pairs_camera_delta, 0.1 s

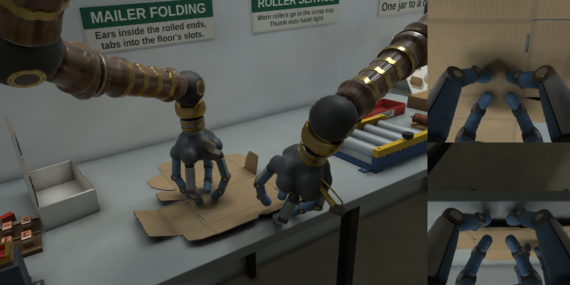R 158 146 808, -18 67 72, -94 -34 8, 43, tips 0 -31 179, 31 0 179, 0 31 179, -31 0 179. L -29 134 910, 12 93 34, -28 36 -89, 41, tips 0 31 178, 31 0 178, 1 -29 177, -30 1 177. Base. Camera 1283, -8 -92 -38

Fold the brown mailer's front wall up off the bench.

R: position x=+0 y=+0 z=+2 rotation rx=+0.1 ry=+0.1 rz=+0.0 grip=+1 thumb thumb_x=+0 thumb_y=+0 thumb_z=+0 index index_x=-1 index_y=+0 index_z=+0 middle middle_x=+0 middle_y=-1 middle_z=+0 ring ring_x=+0 ring_y=+0 ring_z=+0 | L: position x=+2 y=+15 z=+4 rotation rx=-0.3 ry=+0.3 rz=-0.2 grip=+2 thumb thumb_x=+0 thumb_y=+0 thumb_z=+0 index index_x=+0 index_y=+0 index_z=+0 middle middle_x=-1 middle_y=-3 middle_z=+2 ring ring_x=-2 ring_y=-2 ring_z=+3 | base forward=+0 left=+0 turn_left=+0.0
